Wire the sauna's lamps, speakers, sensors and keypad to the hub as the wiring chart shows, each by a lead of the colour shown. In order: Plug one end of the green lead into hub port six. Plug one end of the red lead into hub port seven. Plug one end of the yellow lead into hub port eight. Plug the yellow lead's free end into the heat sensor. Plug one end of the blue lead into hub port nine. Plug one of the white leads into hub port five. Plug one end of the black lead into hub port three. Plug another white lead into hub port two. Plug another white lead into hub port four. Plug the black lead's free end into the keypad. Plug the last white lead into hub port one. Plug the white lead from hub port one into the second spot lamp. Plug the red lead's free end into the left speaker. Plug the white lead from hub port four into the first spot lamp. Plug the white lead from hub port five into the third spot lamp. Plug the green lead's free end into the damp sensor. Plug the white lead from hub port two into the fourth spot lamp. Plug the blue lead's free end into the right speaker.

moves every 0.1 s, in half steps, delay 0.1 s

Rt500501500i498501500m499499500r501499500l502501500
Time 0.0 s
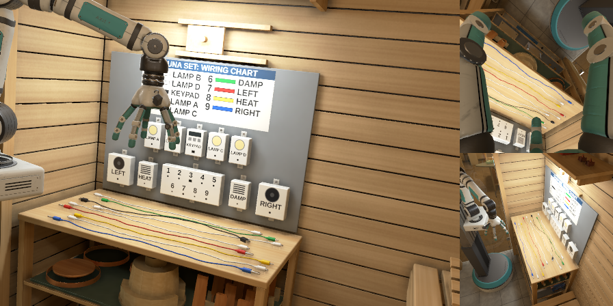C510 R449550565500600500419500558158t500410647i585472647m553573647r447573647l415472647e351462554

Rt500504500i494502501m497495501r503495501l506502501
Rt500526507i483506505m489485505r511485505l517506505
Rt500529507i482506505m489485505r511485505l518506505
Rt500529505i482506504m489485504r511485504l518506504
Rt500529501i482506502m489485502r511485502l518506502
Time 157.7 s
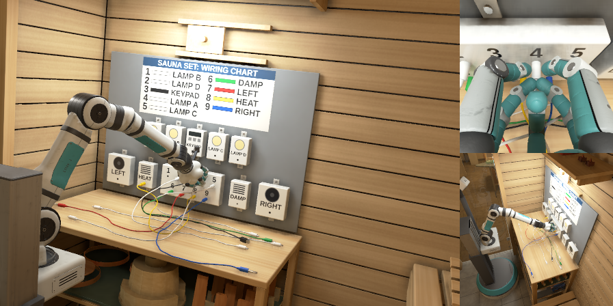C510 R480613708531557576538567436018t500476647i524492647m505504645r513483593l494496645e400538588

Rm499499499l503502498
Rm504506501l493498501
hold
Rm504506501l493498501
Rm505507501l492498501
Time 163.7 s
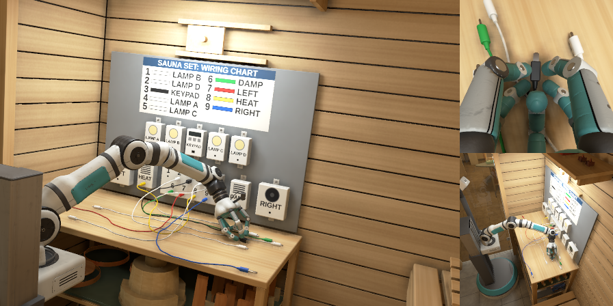C510 R525647657552574458416554491025t500476647i524492647m510513646r513483593l485495647e426571612

Rm494492498l510503497
Rm495492496l508503496
Rm492489493l511504494
Rm491489491l512506492
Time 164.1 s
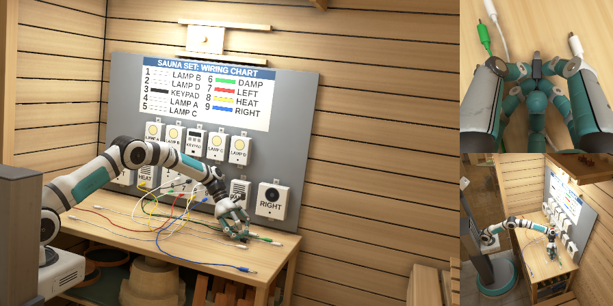C510 R525647658552574458416554491020t500476647i524492647m506506646r513483593l493496645e426571612

Rm489489490l513508491
Rm488490490l513509490
Rm487491490l513510490
Rm486491489l512511489
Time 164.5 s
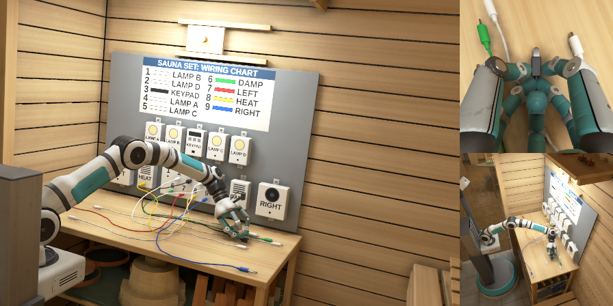C510 R525647658552574458416554491018t500476647i524492647m504504645r513483593l495497645e426571612

hold
hold
Rm493490492l511504492
Rm493490491l512504491
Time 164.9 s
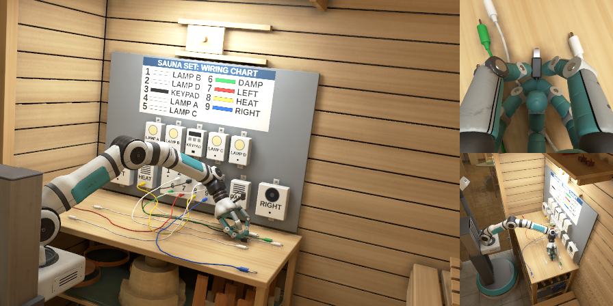C510 R525647657552574458416554491018t500476647i524492647m503505645r513483593l494498645e426571612

hold
hold
R499498498l510506492
hold
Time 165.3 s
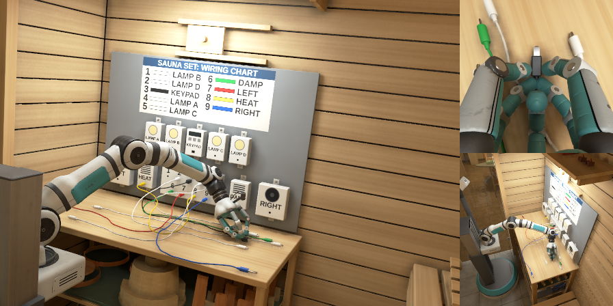C510 R525647658552574458416554491018t500476647i524492647m505503644r513483593l496496644e426571612

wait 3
R497470497503500497500
R495440497503498495500
R490422498496488493500
R486422499485478492500
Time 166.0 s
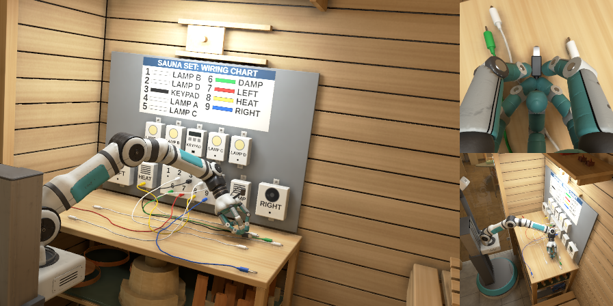C510 R525639657555573460418556490018t500476647i524492647m505503644r513483593l496496644e423564610

R484426500478472492500
R482434500476472494500
R476442499478474495500
R472450500476474497500
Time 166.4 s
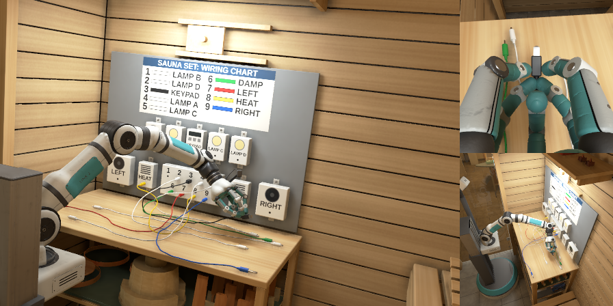C510 R521622658568563462426556462018t500476647i524492647m505503644r513483593l496496644e415555606

R469456503475474495500
R465460506475476495500
R464464507475476498500
R463468505475476498500
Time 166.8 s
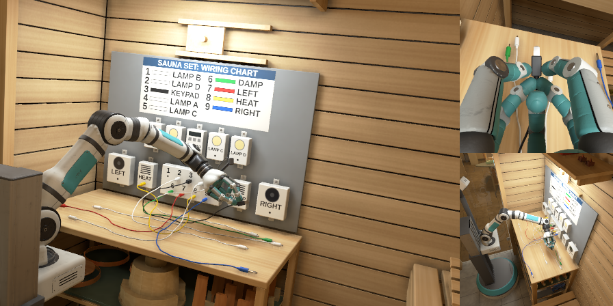C510 R514613659577554465438548439018t500476647i524492647m505503644r513483593l496496644e408549603

R463470505476476497500
R463472505476476497500
R464474507473476496500
R463474505473476496500
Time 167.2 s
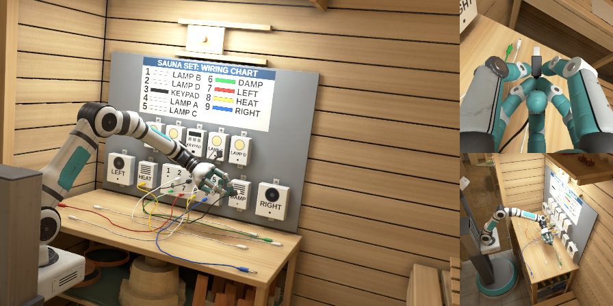C510 R507607661583546470450538422018t500476647i524492647m505503644r513483593l496496644e401544599

R461476507473476496500
R463476505475476495500
R464476507475476495500
R464476507475476495500
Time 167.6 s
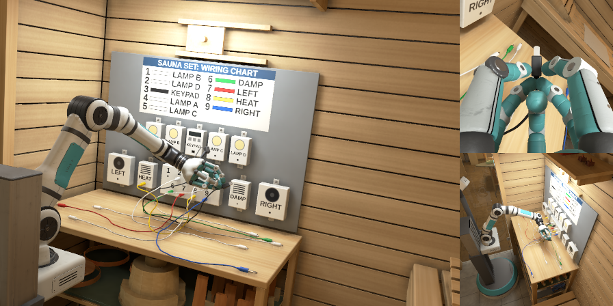C510 R498601663590537479470520407018t500476647i524492647m505503644r513483593l496496644e395539594

R462478508475476495500
R461478507475478492500
R460478508475478492500
R461478510475478492500
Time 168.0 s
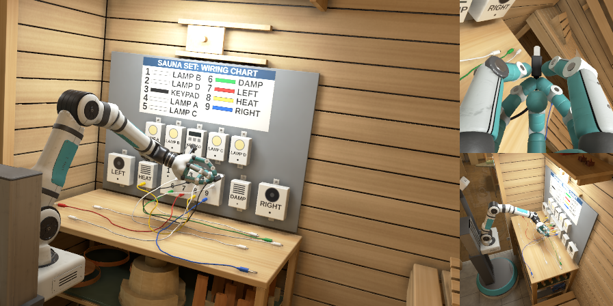C510 R489596666595529489488502401018t500476647i524492647m505503644r513483593l496496644e389536589

R462478511474476491500
R462478511474476491500
R461480512475478489500
R460480515475478489500
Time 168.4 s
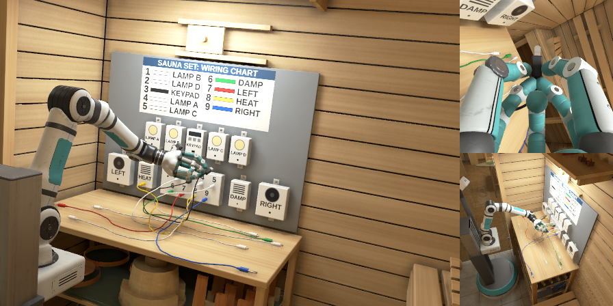C510 R480592669598520501505483402018t500476647i524492647m505503644r513483593l496496644e385533584

R460480518475478489500
R460480518476478487500
R457480521476478487500
R458482522476478487500
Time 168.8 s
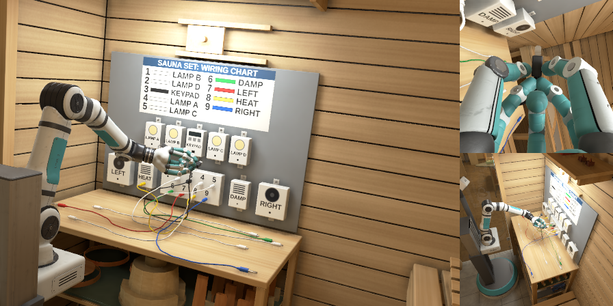C510 R472588674598513513517465408018t500476647i524492647m505503644r513483593l496496644e382532579

R459482529477478485500
R462484535477478485500
R468486548477480483500
R476488562480482483500
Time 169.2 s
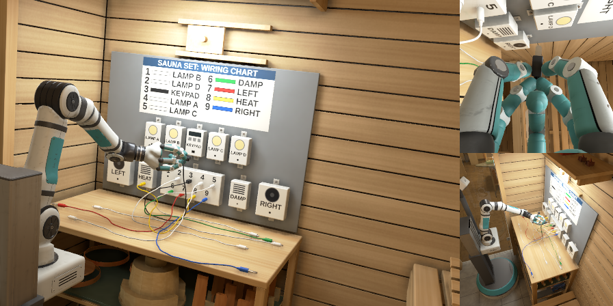C510 R463584682596506528526447419018t500476647i524492647m505503643r513483593l496496644e380532579

R492494580488486489500
R510500589499494496500
R518504577503498497500
R518506555504500499500
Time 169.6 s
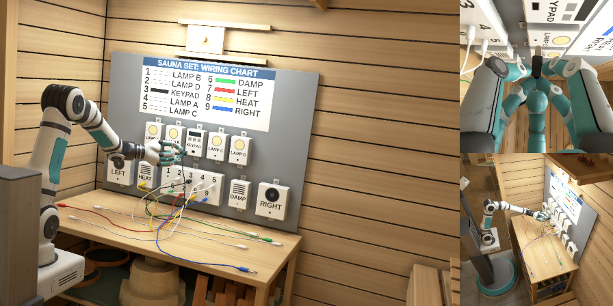C510 R462584700594501534528440425018t500476647i524492647m505503643r513483593l496496644e383536592

R512500527504500499500
hold
hold
hold
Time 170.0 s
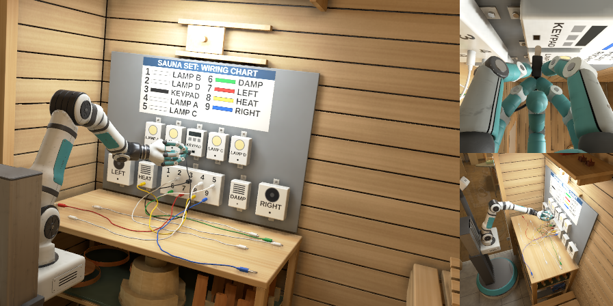C510 R464584706594500534527441424018t500476647i524492647m505503644r513483593l496496644e384538596

hold
hold
R503500497
hold
hold
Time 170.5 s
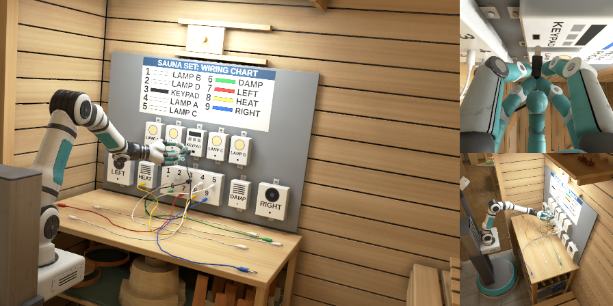C510 R464584706594500534528441424018t500476647i524492647m505503644r513483593l496496644e384538596

R502498496
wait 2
R513500502
R522500508
R517500504
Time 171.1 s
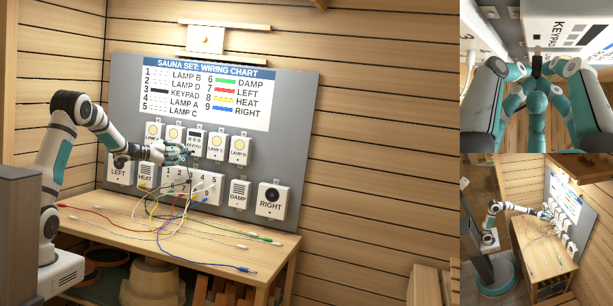C510 R466584707594500534527441424018t500476647i524492647m505503644r513483593l496496644e385539597

hold
hold
R500498497
hold
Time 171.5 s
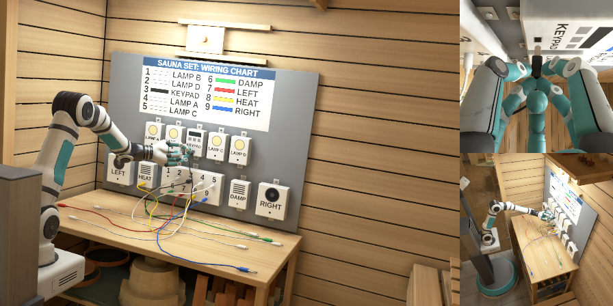C510 R467585707594500534527441424018t500476647i524492647m505503644r513483593l496496644e385539597

R503498500
R504498502
R505498503
R504498505
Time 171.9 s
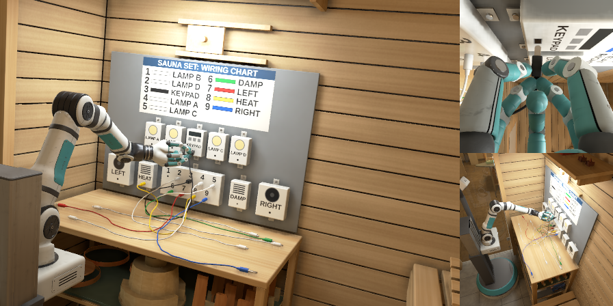C510 R467585708594500534528441424018t500476647i524492647m505503644r513483593l496496644e385539598

R504498505
R503498503
R502498506500498500500
R501500507
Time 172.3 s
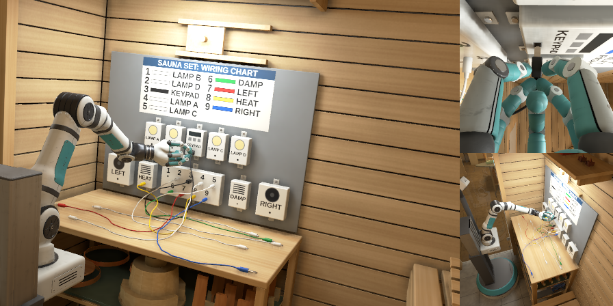C510 R468584709594500534527441424018t500476647i524492647m504504644r513483593l495497644e386540599

hold
R501498504
hold
hold
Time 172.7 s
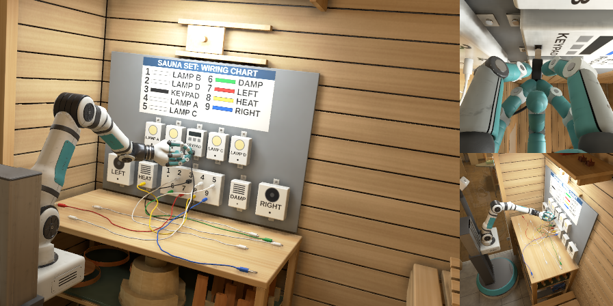C510 R468585710594500535528441424018t500476647i524492647m503506644r513483593l493499644e386540599

R499498496
R497498487
R496498480
R494498474
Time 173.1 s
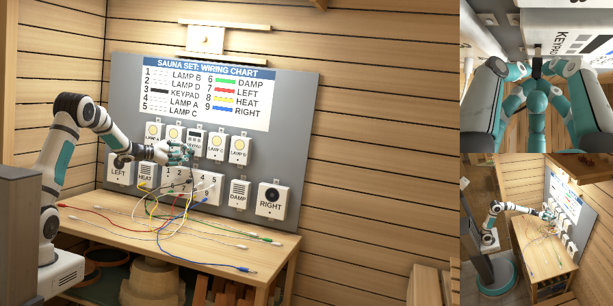C510 R467585709594500535528441425018t500476647i524492647m505504644r513483593l495496644e385539598

R496496480
hold
hold
hold
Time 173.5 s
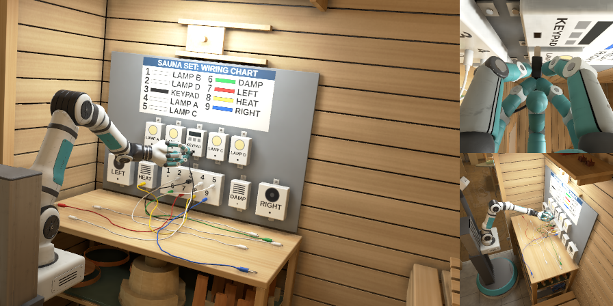C510 R466585706594500535528441424018t500476647i524492647m505503644r513483593l495496644e385538596

hold
R504498505
R506498513
R507498515
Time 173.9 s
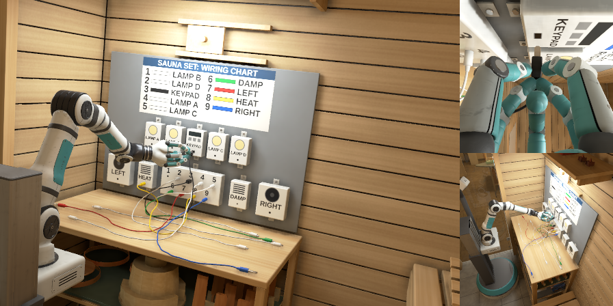C510 R467585707594500535528441424018t500476647i524492647m505503643r513483593l495496644e385539597

R506498510
R505496506
R503498503
R501498502
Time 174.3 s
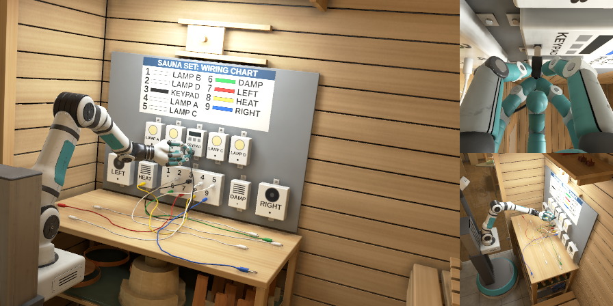C510 R468585710594500535528441424018t500476647i524492647m505503643r513483593l495496644e386540599

R500498503
hold
hold
hold
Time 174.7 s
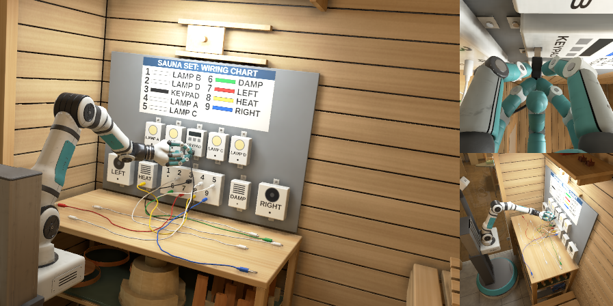C510 R468585710594500535528441424018t500476647i524492647m504504644r513483593l495496644e386540600

R500496503
R498496504
R495496504
R494496505
R494496505
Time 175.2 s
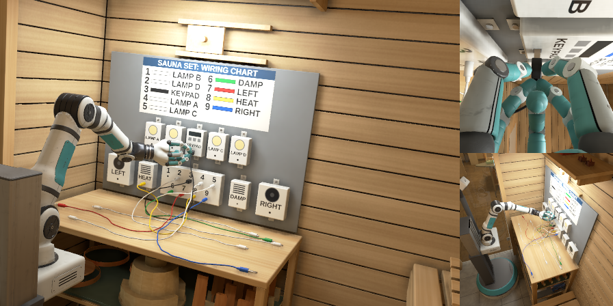C510 R467584711594500535528441424018t500476647i524492647m503505644r513483593l494498644e385541600

R494498505
R495498507
R495496507
R494496505
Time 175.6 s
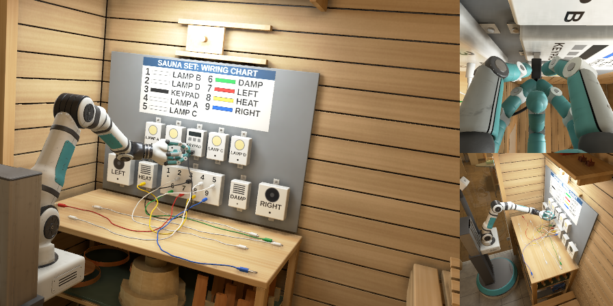C510 R465584712594500535528441424018t500476647i524492647m503506644r513483593l494499644e385541601

R495496507
R500498506500490500500
R503498503500482500500
R506498500500478500500
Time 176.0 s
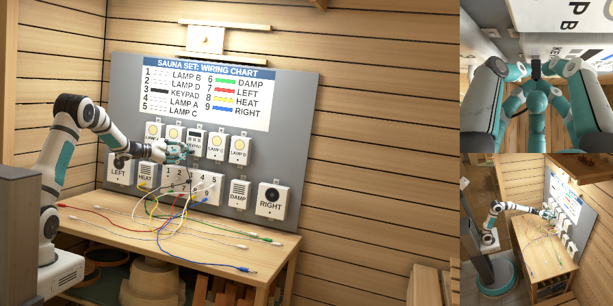C510 R464584713592500538531441426019t500476647i524492647m503506644r513483593l493499644e385540599

R507498502500478500500
R505498506500486500500
R505500512
R507500515
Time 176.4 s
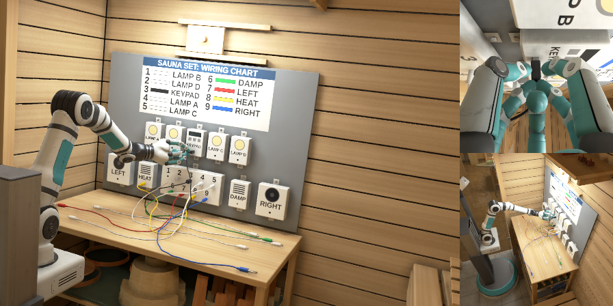C510 R465584713588499548539441429019t500476647i524492647m503507644r513483593l493500644e385538596

R509500516l513501492
R510500518
R507498515
R508498509
